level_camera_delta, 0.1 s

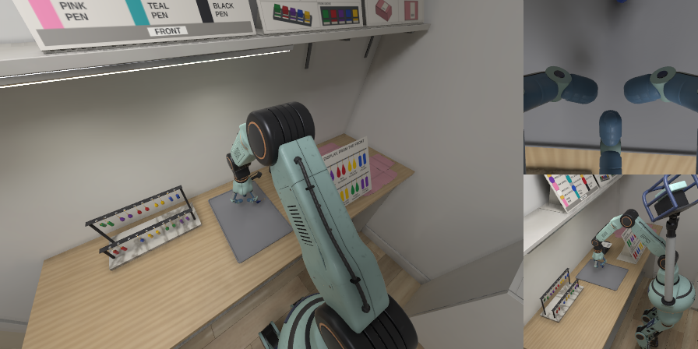R -81 667 518, 2 100 3, 10 3 -99, 23, tips 0 -19 132, 17 10 132, -17 10 132. Base. Camera 739, 0 70 72, 100 0 0

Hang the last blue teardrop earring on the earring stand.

R545515522498517503499i500500500m500500500 B500500500
